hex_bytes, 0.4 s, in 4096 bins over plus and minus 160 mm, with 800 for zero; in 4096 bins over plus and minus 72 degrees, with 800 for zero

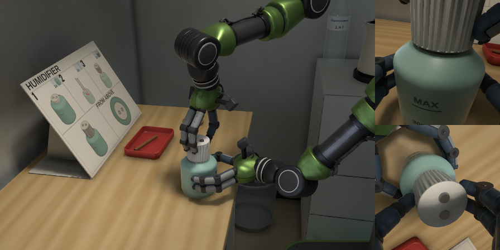R 11 460 821, -18 95 -24, -57 -30 -77, 49, tips 0 -33 145, 12 33 146, -12 33 146. L 10 534 818, -99 11 9, 9 0 100, 82, tips 0 50 145, 12 -49 145, -12 -49 145. Base. Camera 589, -2 44 90, 100 4 0

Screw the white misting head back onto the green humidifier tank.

81D81180B80066ED15BAC800800800800800800800800800800800800800800800774800800800800800800800800800800800800
